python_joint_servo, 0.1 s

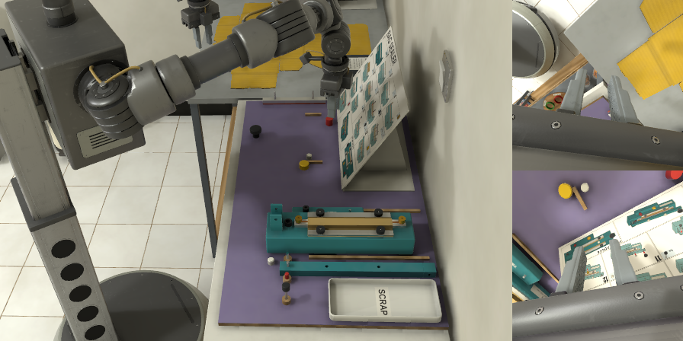R joints 106 10 -127 66 -65 28 14, 644 -190 989, 0 0 -100, 74 67 0, 31. L joints -60 143 40 107 -54 14 70, 510 341 984, 0 0 -100, 99 11 0, 28. Torso joints 771. Base. Camera -154 -1331 1973, 33 68 -65, 88 -48 -6
right.servo_j([1.842, 0.182, -2.211, 1.143, -1.133, 0.483, 0.249])
right.gripper.move(0.031)
left.servo_j([-1.045, 2.494, 0.693, 1.869, -0.945, 0.243, 1.229])
left.gripper.move(0.028)
torso.move(0.771)
base.move(0.000, 0.000, 0.000)

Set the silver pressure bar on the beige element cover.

right.servo_j([1.844, 0.173, -2.220, 1.138, -1.124, 0.491, 0.220])
